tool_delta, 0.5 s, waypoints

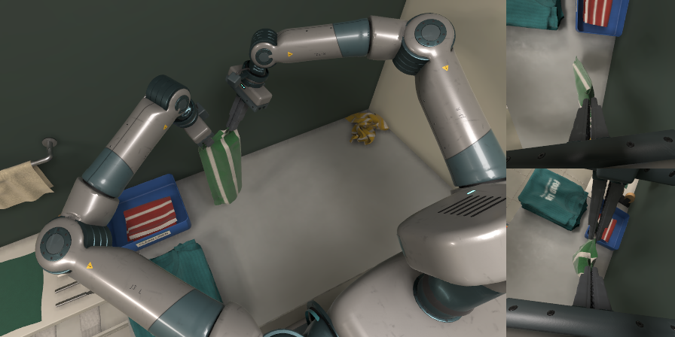R -85 634 651, -38 92 -2, -61 -23 76, 3. L -153 640 595, 14 92 36, -61 -21 76, 4. Base. Camera 1119, -3 79 61, 100 4 0

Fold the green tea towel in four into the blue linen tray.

R490520497485494524497 L492545511502494528496 B500500500
